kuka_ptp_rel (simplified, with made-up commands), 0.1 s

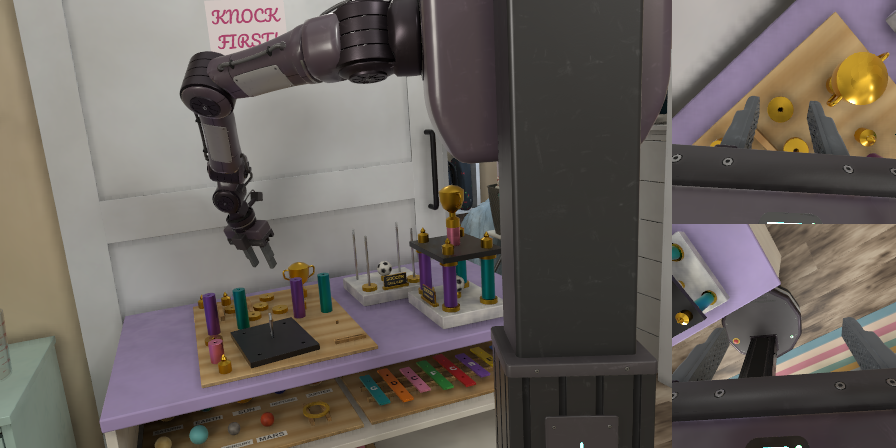R joints 120 46 -112 121 -79 17 163, 407 -176 335, 0 0 -100, 0 -100 0, 110. L joints 79 72 -117 64 -29 22 -109, 515 555 107, 39 -17 -91, -40 -92 0, 46. Torso joints 818. Base. Camera -740 181 459, 97 14 -21, 12 -99 -9

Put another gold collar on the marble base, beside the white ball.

R: PTP_REL {A1 0.01, A2 0.03, A3 0.01, A4 0.05, A5 0.00, A6 -0.01, A7 0.03}
L: PTP_REL {A1 -2.70, A2 -1.78, A3 0.19, A4 -2.39, A5 2.42, A6 0.76, A7 0.95}
